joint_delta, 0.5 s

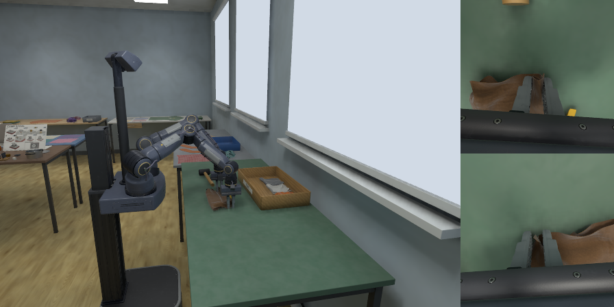R joints -39 84 -70 84 -115 -58 54, 539 -172 13, 0 0 -100, -100 -1 0, 15. L joints 7 64 27 87 -60 54 -36, 513 82 13, -1 0 -100, 100 1 -1, 15. Torso joints 595. Base. Camera 260 -1587 688, 19 95 -25, 98 -19 0

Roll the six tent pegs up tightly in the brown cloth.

R497500503511503506494489 L502499498509498493504490 B500500500
